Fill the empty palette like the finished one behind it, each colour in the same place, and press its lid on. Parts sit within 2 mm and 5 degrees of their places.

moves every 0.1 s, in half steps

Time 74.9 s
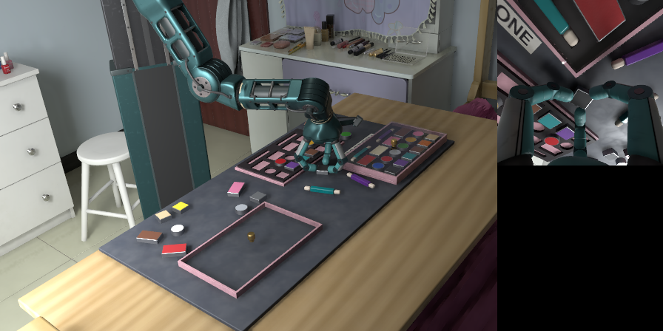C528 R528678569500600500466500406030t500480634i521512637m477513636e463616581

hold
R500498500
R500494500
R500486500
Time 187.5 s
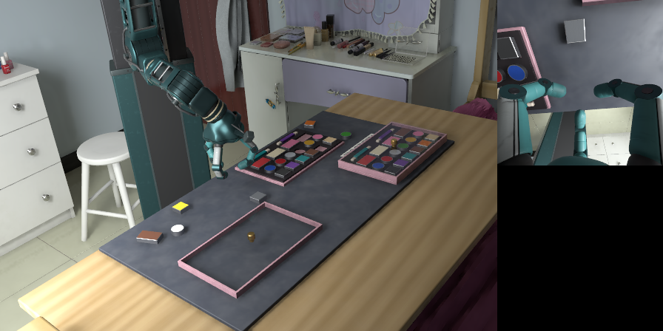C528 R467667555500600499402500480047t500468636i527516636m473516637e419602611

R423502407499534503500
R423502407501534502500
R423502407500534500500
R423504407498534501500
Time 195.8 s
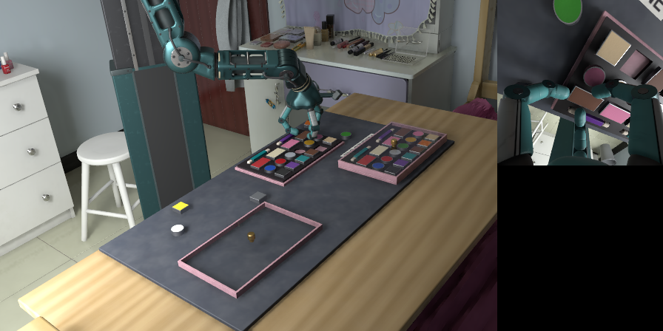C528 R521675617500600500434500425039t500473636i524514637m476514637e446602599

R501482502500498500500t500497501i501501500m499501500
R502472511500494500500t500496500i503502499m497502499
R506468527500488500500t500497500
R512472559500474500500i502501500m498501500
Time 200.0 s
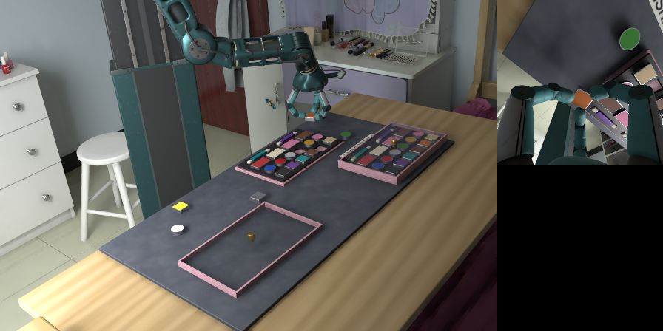C528 R527668629501600500456500410030t500481633i522512637m478513637e455599602

R509498396500528500500
R509504396500526500500
R509510404500524500500
R508514421500520500500
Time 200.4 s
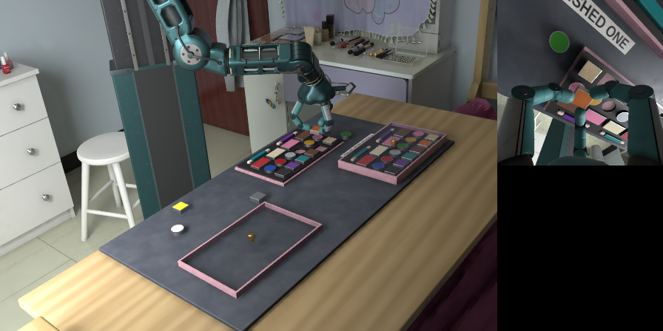C528 R529669606501600501439501421030t500481633i522512637m478513637e453600596

R508518440497514499500
R504520462
R501520480
R500514493500500500500
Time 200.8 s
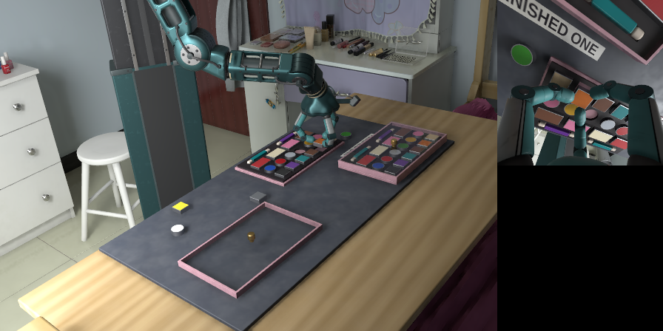C528 R530673597501600500434501425030t500481633i522512637m478513637e455599593

R501506497
hold
hold
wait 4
R500502500
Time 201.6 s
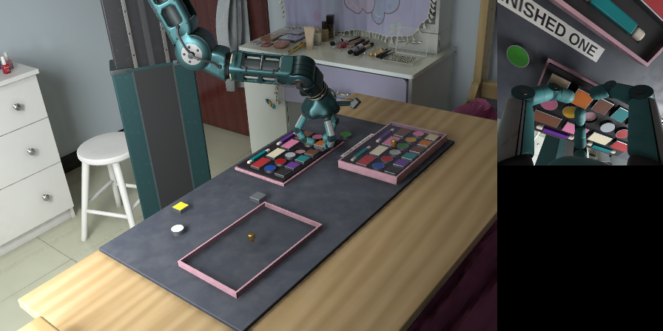C528 R530674596501600500434501425030t500481633i522512637m478513637e455599593

R500504500
R500506500
hold
R500502500
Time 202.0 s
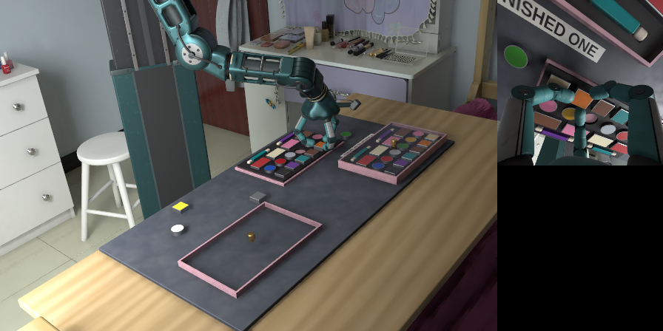C528 R530675596501600500434501425030t500481633i522512637m478513637e456599593

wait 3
Rt500499501i492495495m508495495
Rt500496502i496498497m504497497
Rt500493503i501500499m500500499
Rt500493503i502501500m498501500
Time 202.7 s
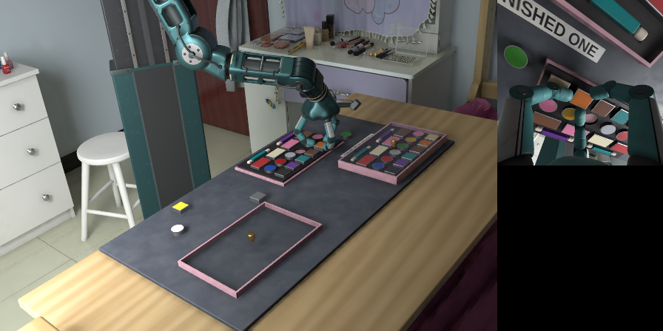C528 R530675597501600500434501425032t500477635i522513636m478513636e456599593

Ri503501500
Rt500497501
R498496501
R498488501
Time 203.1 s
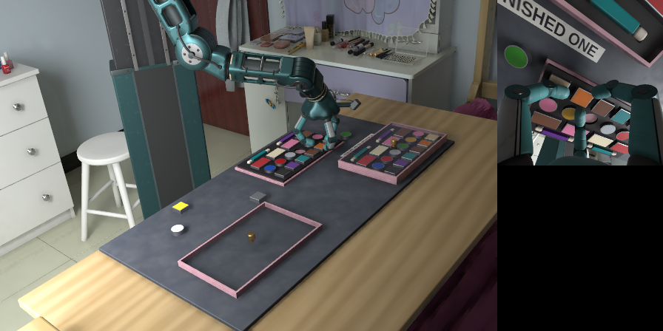C528 R530675596501600500434501425038t500473636i524514636m476514636e455599593

R503480505
R511472510
R524472522500504500500
R542476539500508500500
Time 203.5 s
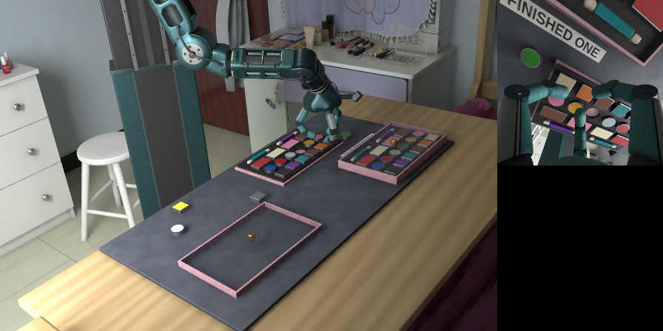C528 R533669599501600500433501426039t500472637i524514636m476514636e456598594

R556486554500510500500
R564498561498512501500
R558510556498510501500
R542518542500506500500
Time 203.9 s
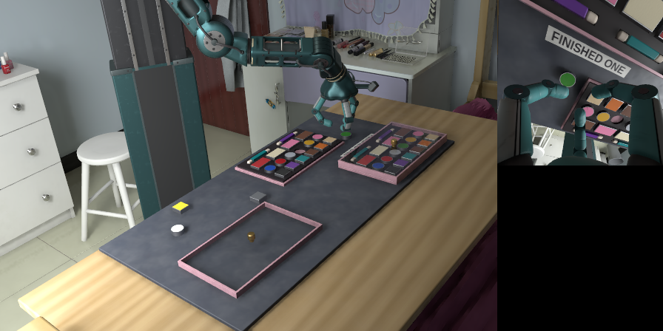C528 R545669611500600499428499431039t500472637i524514636m476514636e469592598

R525520524502504499500
R511518510
R501512502
hold
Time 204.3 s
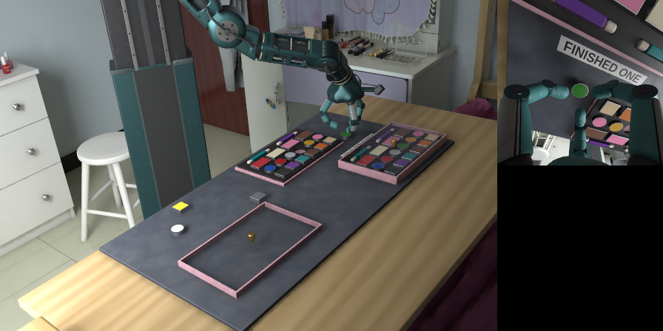C528 R549673615500600500426500432039t500472637i524514636m476514636e475589600

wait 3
R500500500
hold
hold
R500514500
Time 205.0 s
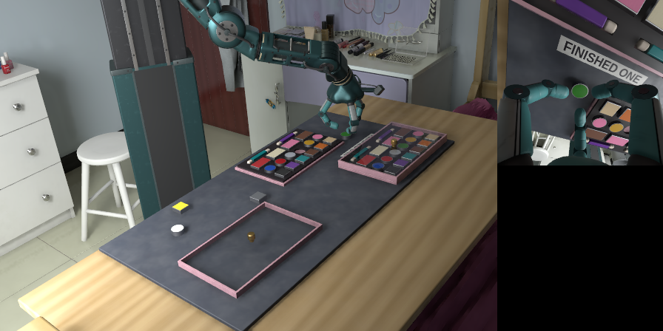C528 R549673615500600500426500432039t500472637i524514636m476514636e475589600

R500526500t500504500i498499500m502499500
R500526500t500506500i493496500m507496500
R501518502i491495500m504498500
R500510500t500504500i496498500m504498500
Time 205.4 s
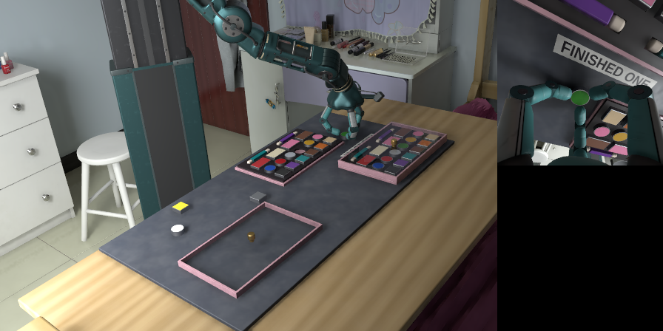C528 R549678615500600500426500432028t500477637i519511636m480511636e480585600

Ri497498500m504498500
Rt500498500i499500500m501500500
Rt500500498i496498498m503498498
Rt500502498i495497497m504498497
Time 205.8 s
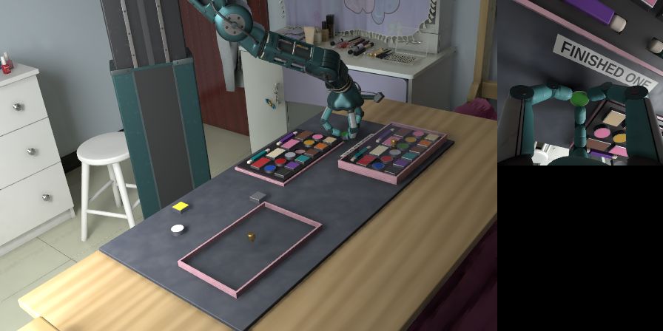C528 R549678615500600500426500432026t500477636i517510636m481511636e480585600

Rt500503498i495497497m505497497
hold
hold
R498496501t500503499i495497498
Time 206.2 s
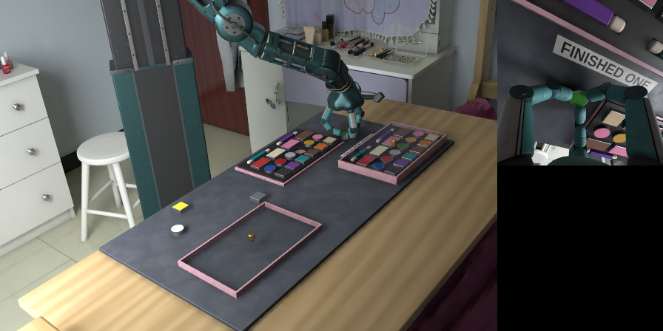C528 R549678615500600500426500432025t500478635i517510636m482510636e480585600

R498488501i494497497m505497498
R500478500t500504498i494496496m506497497
R500472500
R499478498t500506497i493496496m507496496
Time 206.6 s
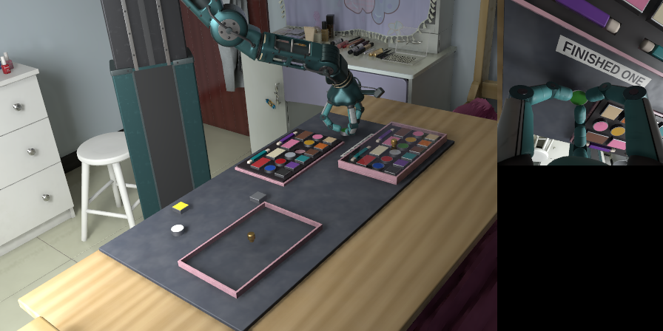C528 R549674615500600500426500432024t500478636i516509636m482510636e476588600

R500486500
R500494500
hold
hold
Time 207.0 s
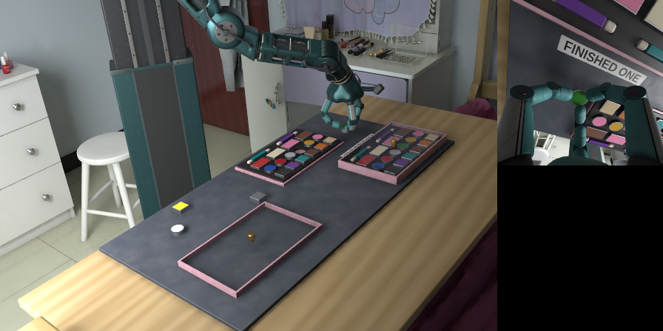C528 R549672615500600500426500432024t500479636i516509636m482510636e475589600

R495492496
R485484491
R465482480
R445484467
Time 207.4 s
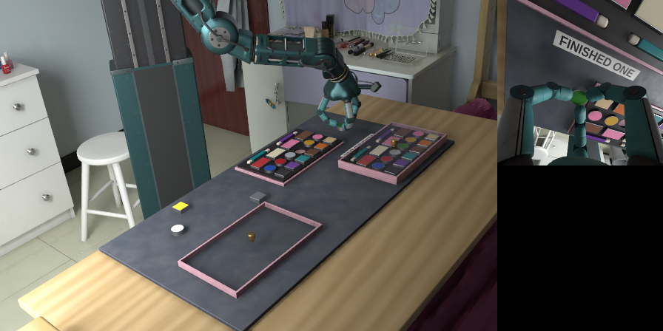C528 R545669612500600500426500432024t500479636i516509636m482510636e469593599

R425490454
R413496447
R413502447
R419508452501500502500
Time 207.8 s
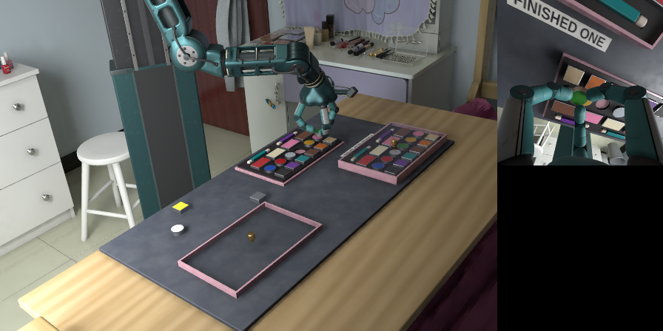C528 R527668601501600500426501432024t500479636i516509636m482510636e449601595

R434514462
R452518469
R471520481
R483522489
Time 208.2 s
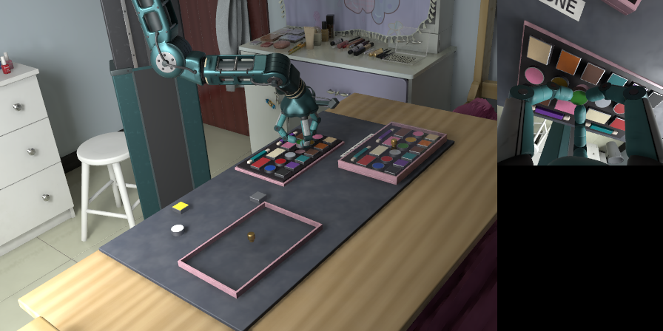C528 R516672595500600501426501432024t500479636i516509636m482510636e439603595

R492516495
hold
R500502500
hold
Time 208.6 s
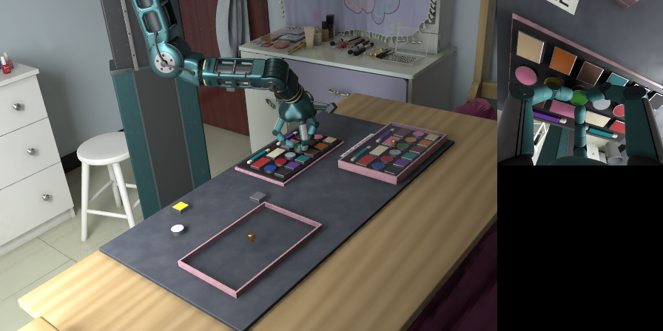C528 R515674594500600501426500432024t500479636i516509636m482510636e439603595

hold
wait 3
R500502500
R500506500
R500508500
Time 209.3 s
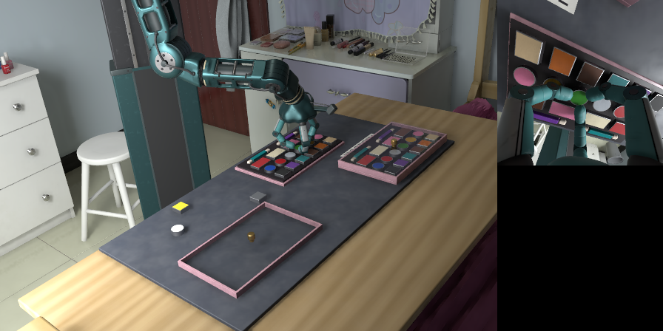C528 R515675594500600501426500432024t500479636i516509636m482510636e439603595

hold
hold
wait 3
Rt500503499i496498498m504497498
Rt500499500i499500500m501500500
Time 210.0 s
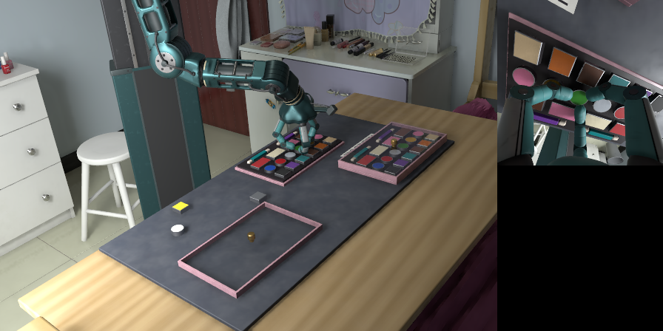C528 R515675594500600501426500432024t500479636i516509637m482510637e439603595

R501500502i501500500m499501500
Rt500498500i502501500m498501500
Ri503502500
Ri503502500
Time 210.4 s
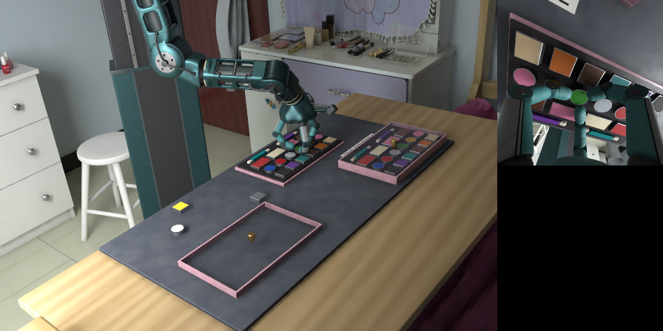C528 R515675594500600501426500432028t500477636i518511637m480511637e439603595

R500496500
R500488500
R496480491
R492478477498502501500
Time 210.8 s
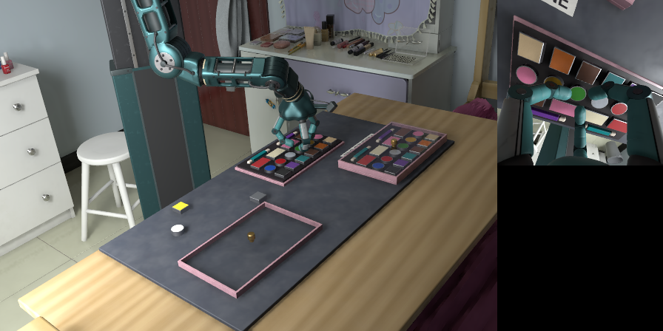C528 R515672593500600501426500432030t500477636i520511637m480511637e438603595

R484478453498508501500
R474480424500514500500
R467484402500518500500
R465486391500520500500
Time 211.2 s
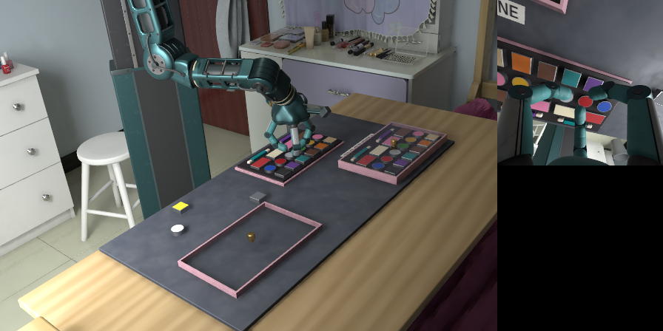C528 R509668575500600501419501441030t500477636i520511637m480511637e436603594

R464488385498522501500
R464490383498522501500
R464494383498522501500
R463496384498524501500
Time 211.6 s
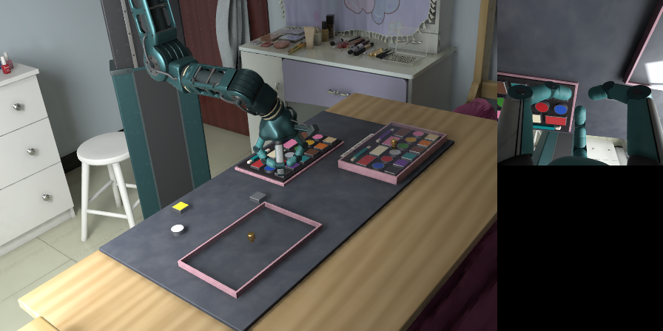C528 R500666550500600501410501456030t500477636i520511637m480511637e437603588

R463496384498524501500
R461496382498522501500
R463498384498522501500
R463502384498522501500
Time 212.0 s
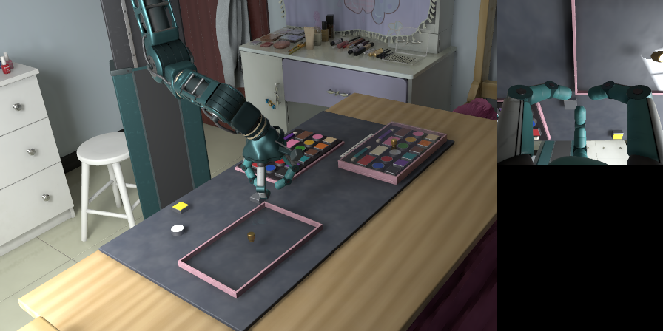C528 R492665524500600501404501472030t500477636i520511637m480511637e440600577

R464504385498520501500
R466506389498520501500
R469508401498516501500
R474510419498510501500
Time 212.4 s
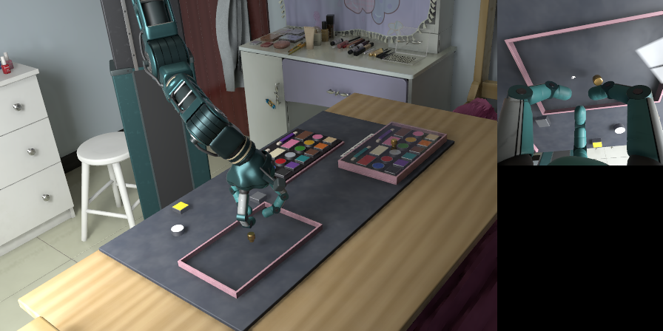C528 R484667501500600501401500485030t500477636i520511637m480511637e443593559

R481512445
R490514470
R497510488
R498504497
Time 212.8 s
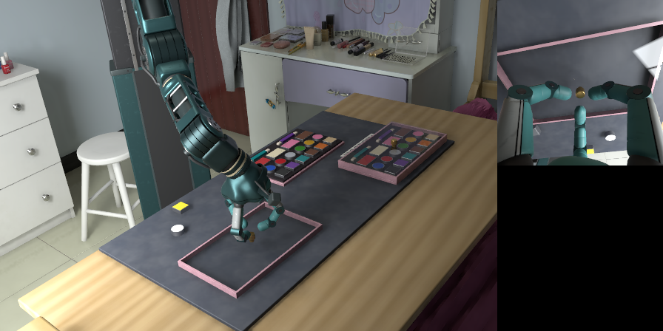C528 R482670495500600500401500486030t500477636i520511637m480511637e444587550

hold
R500500500500502500500
hold
hold
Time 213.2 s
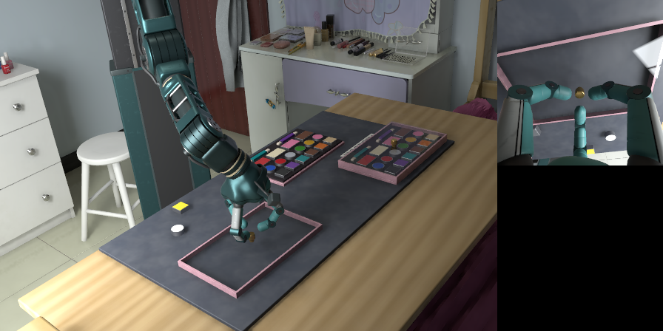C528 R482670494500600500401500487030t500477636i520511637m480511637e444587550

R501514502
R499526503t500504500i497499500m503498500
R500526500t500506500i496497500m505497500
R501520497i496497500
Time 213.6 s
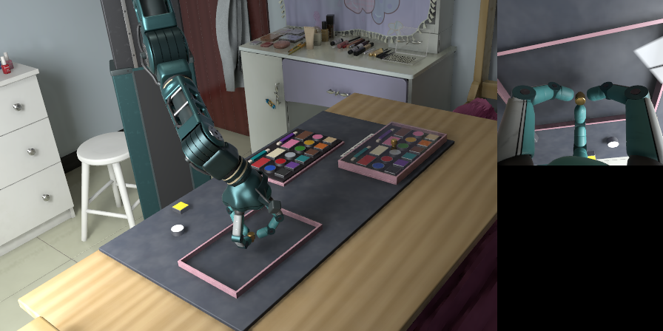C528 R482674495500600500401500487022t500481636i517510637m483510637e445585547

R500510500t500504500i495497500m505497500
Rt500503500i495497500m505497500
Rt500504500i495497500m505497500
R500500500t500504500i499500500m502499500
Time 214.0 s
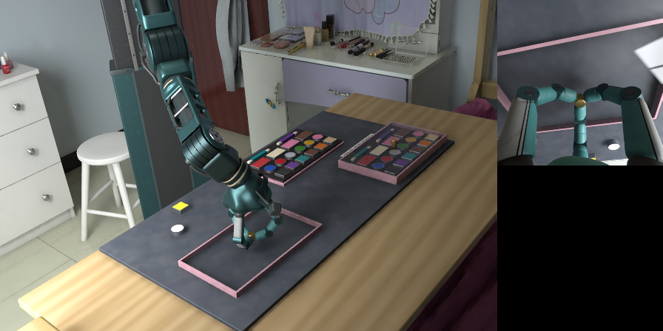C528 R482675495500600500401500487013t500485637i513507638m488507638e445584546

Rt500500499i497499498m503499498
Rt500503497i493496495m507496495
Rt500506495i489494492m510494492
Rt500507495i489494492m511494492
hold
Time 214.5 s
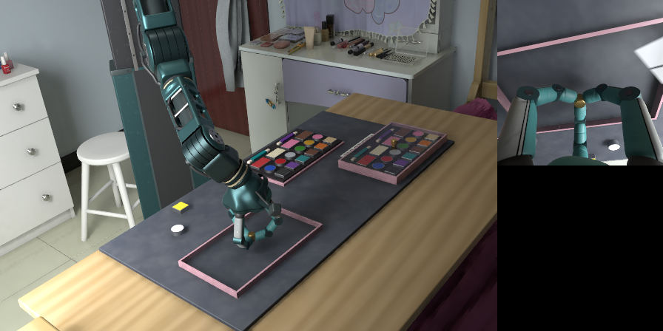C528 R482675495500600500401500487011t500485636i512507636m489506636e445584546

R500498500t500506496
R500492500
R500484500
R500476500
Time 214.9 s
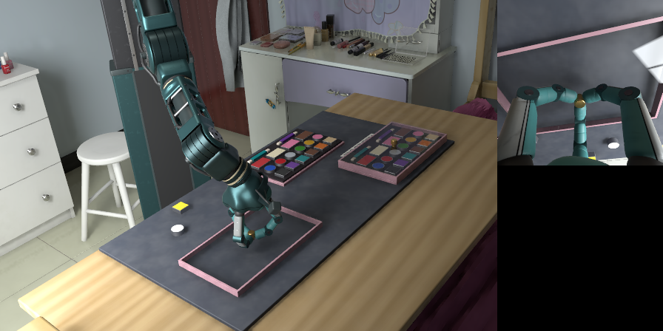C528 R482674495500600500401500487011t500486636i512507636m489506636e445585547

R500472500
R500476500
R500484500
hold
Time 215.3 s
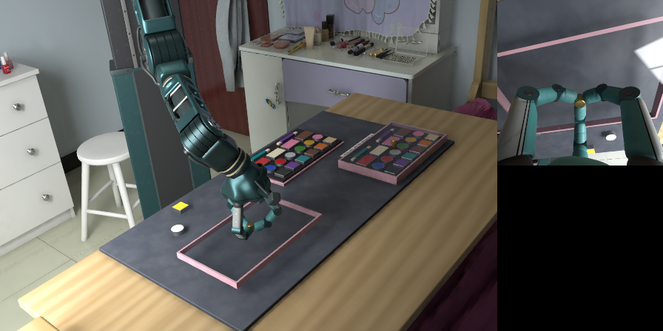C528 R482669495500600500401500487011t500486636i512507636m489506636e444588550

R500498500
hold
R500498500
R501496502
R502490511
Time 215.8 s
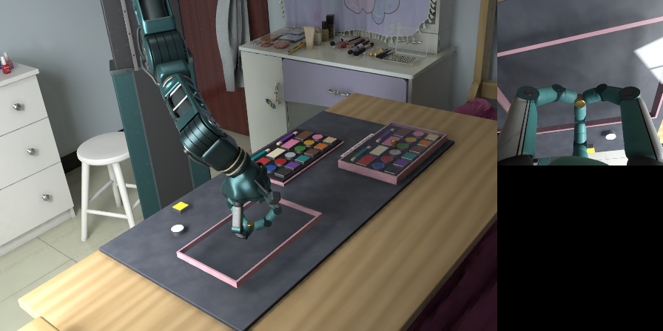C528 R482669495500600500401500487011t500486636i512507636m489506636e444588551

R507486526
R514484555
R520484582
R526486602
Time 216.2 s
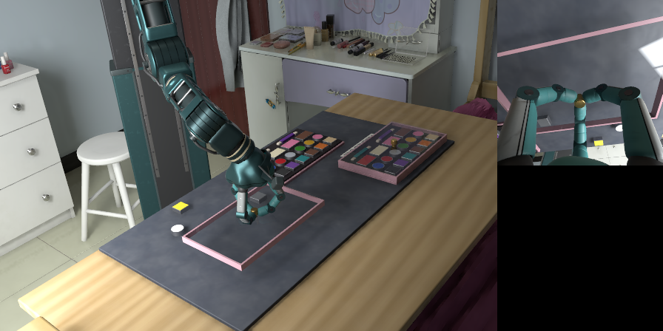C528 R485666506500600500401500487011t500486636i512507636m489506636e442595563

R530488612
R530492616
R530494616
R531496614
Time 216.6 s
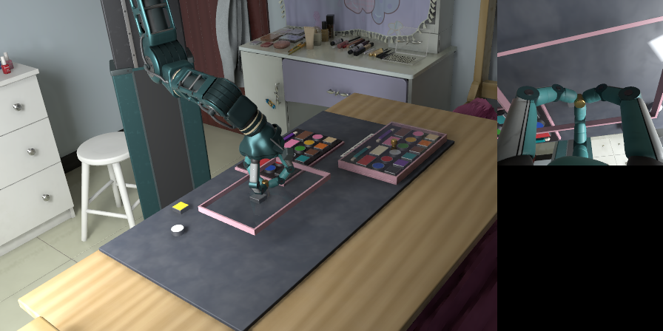C528 R492664531499600500401499487011t500486636i512507636m489506636e437602583

R531498614
R530500616
R530502616
R529504615
